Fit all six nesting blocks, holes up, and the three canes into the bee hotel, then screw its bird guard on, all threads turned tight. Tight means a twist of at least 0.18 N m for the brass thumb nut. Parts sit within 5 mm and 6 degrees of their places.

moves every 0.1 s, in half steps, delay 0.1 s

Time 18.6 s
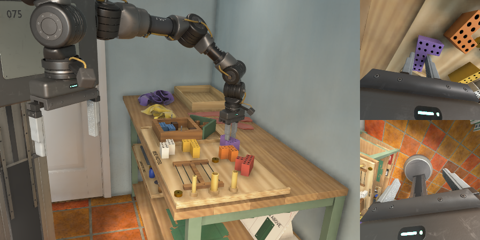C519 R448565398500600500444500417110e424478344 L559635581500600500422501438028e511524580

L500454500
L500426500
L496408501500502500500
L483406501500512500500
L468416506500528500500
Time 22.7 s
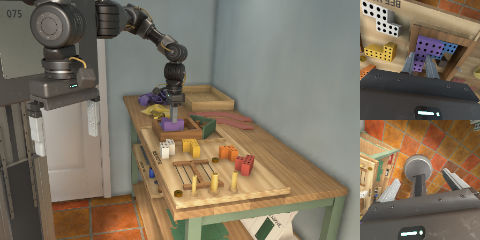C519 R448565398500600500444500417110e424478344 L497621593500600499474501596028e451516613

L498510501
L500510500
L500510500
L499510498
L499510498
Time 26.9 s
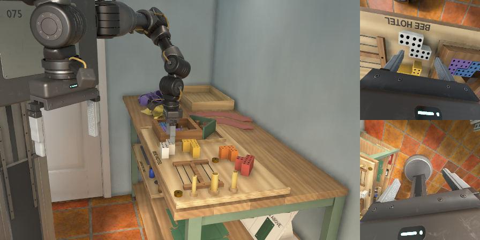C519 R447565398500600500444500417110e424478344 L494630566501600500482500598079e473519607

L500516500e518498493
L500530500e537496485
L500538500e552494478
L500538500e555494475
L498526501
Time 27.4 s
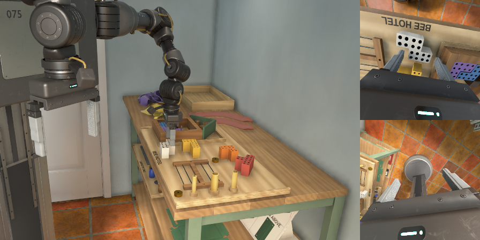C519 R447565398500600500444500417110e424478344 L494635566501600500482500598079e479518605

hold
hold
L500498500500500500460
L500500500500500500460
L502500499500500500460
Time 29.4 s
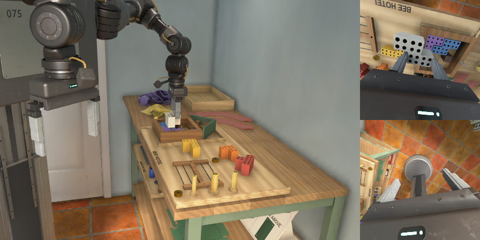C519 R447565398500600500444500417110e424478344 L500612588500600499478501597058e458505612

L530504613e496500501
L525518604502496499500e512510498
L523532590500496500500e522518498
L513544557
L506544523
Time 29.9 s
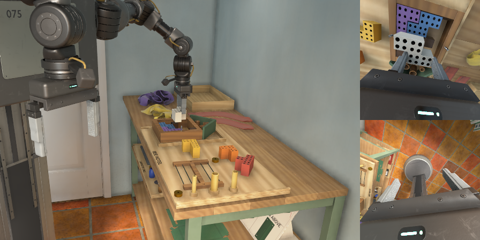C519 R447565398500600500444500417110e424478344 L506617614500600499474501597058e458506612

L501530502
hold
hold
hold
hold
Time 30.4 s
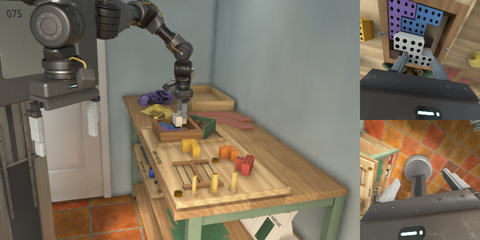C519 R447565398500600500444500417110e425478344 L506622615501600500474500597058e461509611

hold
L503502500
L502504499
L502506499
L500508500
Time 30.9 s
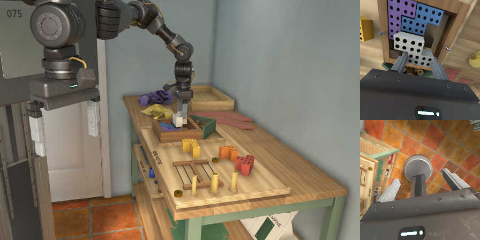C519 R448565398500600500444500417110e425478344 L507622615500600500474500597058e462509611

L500508500
L500510500
L498510501
L497510500
L499510498500502500500
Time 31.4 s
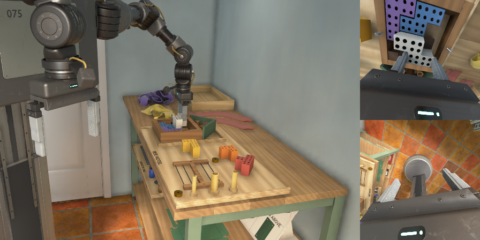C519 R448565398500600500444500417110e424478344 L507625615500600500474500597058e463511611

L499512498
L500512500
L500512500
L499510498
L499510498
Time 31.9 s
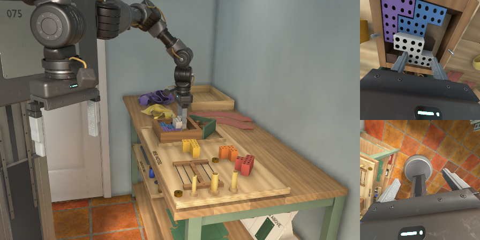C519 R448565398500600500444500417110e424478344 L507628615500600500475500597058e465512610

L497510500
L497512500
L500512500
L500510500
L500510500
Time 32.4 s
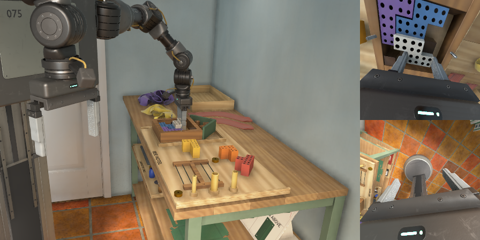C519 R448565398500600500444500417110e424478344 L506631615500600500475500597058e466513610

L499510498
L500510500
L500510500
L500512500
L500510500
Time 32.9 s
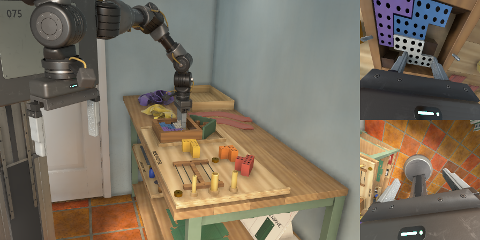C519 R448565398500600500444500417110e424478344 L506634615500600500475500597058e468514609

hold
hold
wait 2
L499500498502500499510
L499500498502500499508
L499498498500500500500
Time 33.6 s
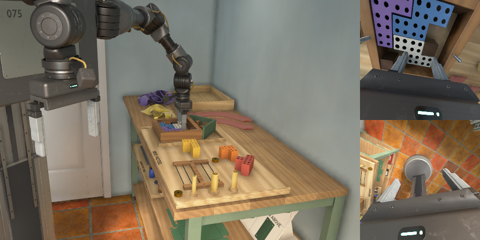C519 R448565398500600500444500417110e424478344 L506635615501600500475500597064e469515609

hold
L500496500
L500480500e484494506
L502460496e476484509
L513446481e478476508
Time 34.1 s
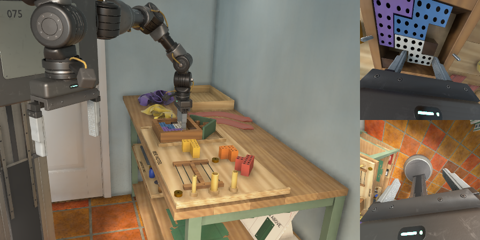C519 R448565398500600500444500417110e424478344 L506633615501600500475500597066e468514609

L525444461e493480501
L544460434
L559478417500500500483
L566494408
L567500405
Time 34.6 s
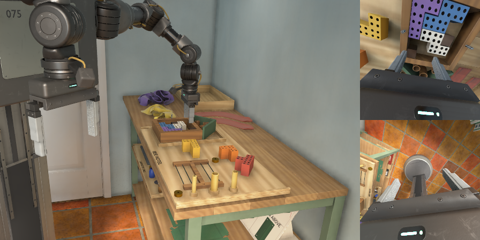C519 R447565398500600500444500417110e424478344 L516623602501600500475500597062e469511609

L565500406
L564500405500502500500
L564498405
L564500405
L565500406
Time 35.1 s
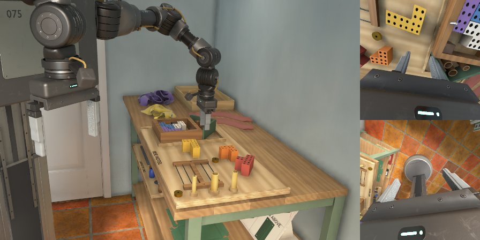C519 R447565398500600500444500417110e425478344 L532623579501600500475500597049e487514601

L565502409
L560510413
L552518422
L536530446e554512449
L521534472e533510465
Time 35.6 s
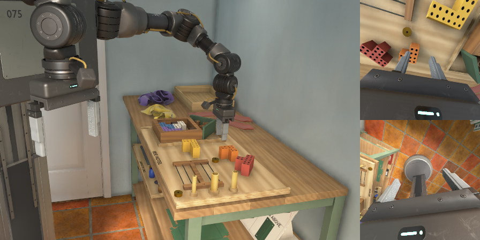C519 R448565398500600500444500417110e424478344 L547625558501600500475500597049e505519588

L508524491
hold
hold
hold
hold
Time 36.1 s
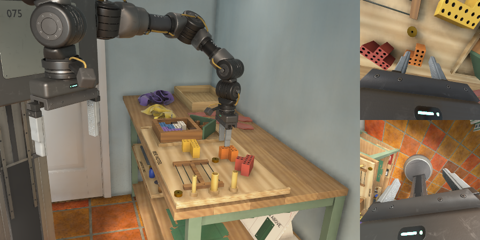C519 R448565398500600500444500417110e425478344 L548630556501600500475500597049e509521583

hold
L500510500498500501500
L499522498
L497530500
L499528498500500500460
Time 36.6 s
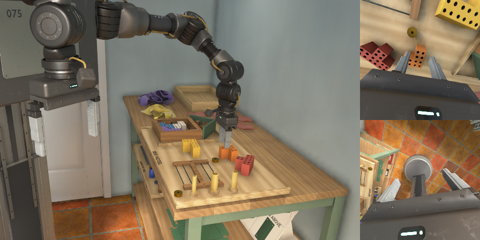C519 R447565398500600500444500417110e425478344 L548632555500600499475501597049e510521582

L500518500500500500460
L500506500500500500460
L498500501500500500460
hold
hold
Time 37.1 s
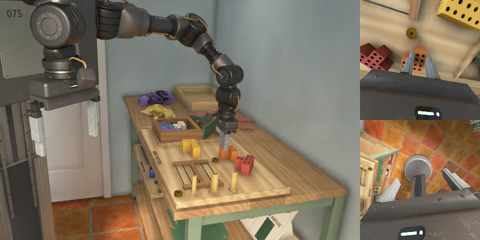C519 R448565398500600500444500417110e425478344 L548635555500600499475501597028e511523581

L500496500
L500478500
L500456500
L500428500
L497410503500498500500
L484412516500482500500
